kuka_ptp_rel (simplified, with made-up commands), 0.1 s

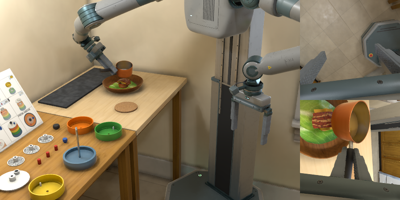R joints 74 16 123 86 -110 -89 63, 278 -526 133, -41 55 -73, -12 76 64, 17. L joints 1 84 -45 141 50 -69 62, 266 405 153, 0 0 -100, 0 -100 0, 128. Torso joints 901. Base. Camera 1279 1197 877, -53 -74 -42, -80 59 -3

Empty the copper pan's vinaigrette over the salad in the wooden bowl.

R: PTP_REL {A1 -0.78, A2 3.09, A3 0.00, A4 -2.16, A5 1.03, A6 -1.15, A7 2.20}
R: GRIP(0.2)
